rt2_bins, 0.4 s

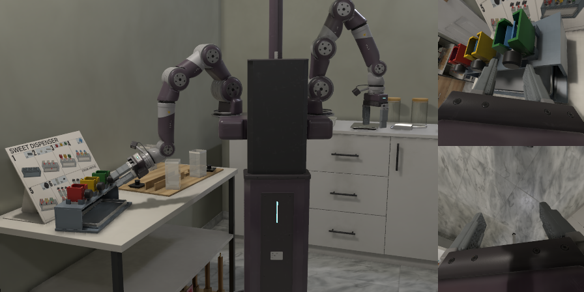R 52 -416 299, 0 0 -100, 92 40 0, 94. L -158 608 119, -37 80 -47, 70 -9 -71, 46. Base. Camera -1970 162 592, 98 3 -19, 3 -100 -1

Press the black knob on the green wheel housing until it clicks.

0 128 128 128 128 128 128 0 133 110 157 128 128 128 130 128 128 128
